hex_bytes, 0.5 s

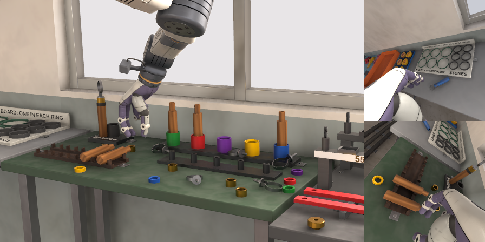R -127 340 1427, 8 99 -11, -72 13 68, 36, tips 15 21 124, 23 72 125, 7 72 125, -10 41 66, -21 40 59. L -619 72 1462, 0 100 0, 23 0 -97, 96, tips 15 12 123, 21 -106 124, 4 -106 125, -13 -107 122, -28 -104 102. Base. Camera 1220, -1 22 98, 100 3 0

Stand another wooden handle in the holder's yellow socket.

A2FB9E863727B695EDA07800800800800800800800800800800800800800800800800800800800800800000800800800800800800800800800800800800800800800800800800
